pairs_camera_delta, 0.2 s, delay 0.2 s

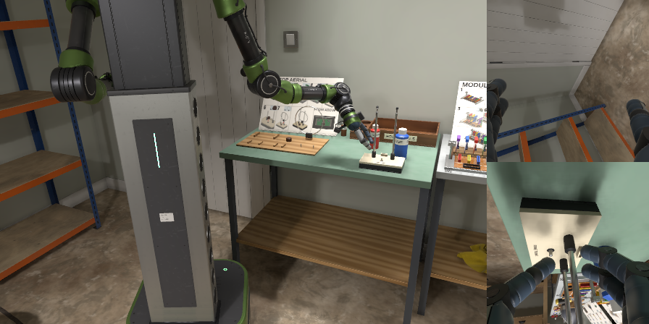R 503 -73 1539, 60 77 20, 26 -43 86, 28, tips 0 -23 146, 12 22 147, -12 22 146. L -472 -203 1663, 6 14 99, 3 99 -14, 126, tips 0 75 145, 12 -74 147, -12 -74 147. Base. Camera 1367, -6 -93 -37

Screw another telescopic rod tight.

R: position x=+1 y=+10 z=-38 rotation rx=-1.5 ry=-30.8 rz=-11.6 grip=+1 thumb thumb_x=+0 thumb_y=+1 thumb_z=-1 index index_x=+0 index_y=+1 index_z=+0 middle middle_x=+0 middle_y=+0 middle_z=+0 | L: position x=+0 y=+0 z=+0 rotation rx=+0.0 ry=+0.0 rz=-0.1 thumb thumb_x=+0 thumb_y=+0 thumb_z=+0 index index_x=+0 index_y=+0 index_z=+0 middle middle_x=+0 middle_y=+0 middle_z=+0
